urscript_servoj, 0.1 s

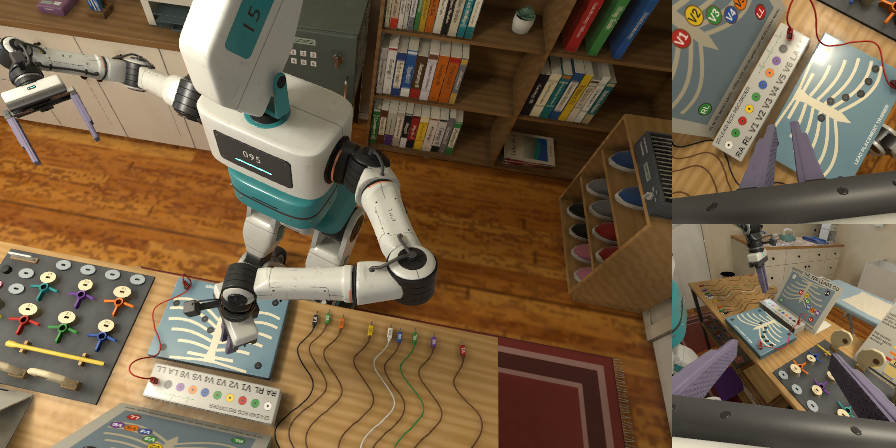R joints 139 115 -101 98 -43 100 -54, 309 -432 352, 42 79 -44, 88 -47 0, 128. L joints 111 42 -106 109 -84 69 31, 483 129 183, 22 -16 -96, -58 -82 0, 20. Torso joints 318. Base. Camera 639 459 1145, -48 -24 -84, -47 88 2
servoj([2.4281, 2.0076, -1.7560, 1.7069, -0.7435, 1.7449, -0.9465]) # right
rq_move(0) # right
servoj([1.9358, 0.7253, -1.8575, 1.9079, -1.4681, 1.2035, 0.5473]) # left
rq_move(216) # left
set_torso([0.318])
set_base([0.000, 0.000, 0.0000])

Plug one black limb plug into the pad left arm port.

servoj([2.4283, 2.0079, -1.7569, 1.7062, -0.7438, 1.7448, -0.9482]) # right
servoj([1.9545, 0.7079, -1.8764, 1.9085, -1.4041, 1.3063, 0.6455]) # left
set_base([0.000, 0.000, -0.0003])
